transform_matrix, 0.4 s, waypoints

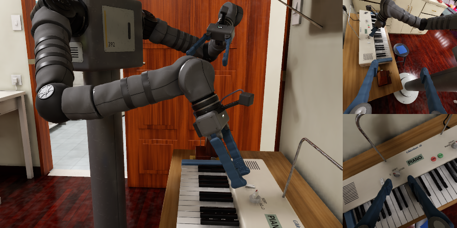R 671 -278 132, 46 7 -89, 15 -99 0, 47. L 425 87 378, -7 -75 -65, -99 -5 16, 124. Camera 840 -876 418, -49 84 -23, 86 50 0
right matrix: 0.877 0.151 0.455 0.671 0.132 -0.989 0.074 -0.278 0.461 -0.004 -0.887 0.132; gripper: 0.047
left matrix: 0.151 -0.986 -0.070 0.425 -0.654 -0.046 -0.755 0.087 0.741 0.160 -0.652 0.378; gripper: 0.124

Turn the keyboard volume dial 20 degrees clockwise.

right matrix: 0.884 0.175 0.434 0.713 0.158 -0.985 0.074 -0.261 0.440 0.004 -0.898 0.090
left matrix: 0.151 -0.986 -0.071 0.425 -0.653 -0.046 -0.756 0.087 0.742 0.160 -0.651 0.378
